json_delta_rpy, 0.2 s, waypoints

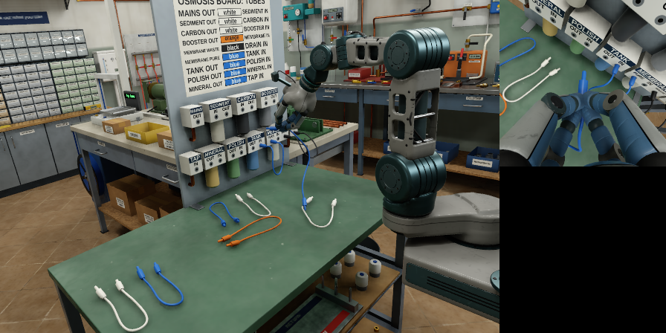R 620 43 261, 63 4 -77, -13 -98 -16, 0, tips 0 -7 160, 11 0 160, 0 10 160, -13 0 159. Base. Camera -134 903 538, 69 -64 -34, -70 -71 -8

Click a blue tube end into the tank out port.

{"arm": {"position": {"x": 39.9, "y": -15.2, "z": -6.1}, "rotation": {"roll": 9.1, "pitch": -2.7, "yaw": -15.0}, "thumb": {"thumb_x": 0.0, "thumb_y": 14.5, "thumb_z": -7.8}, "index": {"index_x": -20.6, "index_y": 0.0, "index_z": -11.8}, "middle": {"middle_x": 0.0, "middle_y": -19.4, "middle_z": -11.4}, "ring": {"ring_x": 19.2, "ring_y": 0.0, "ring_z": -10.1}}, "base": {"forward": 0.1, "left": 0.0, "turn_left": 0.0}}
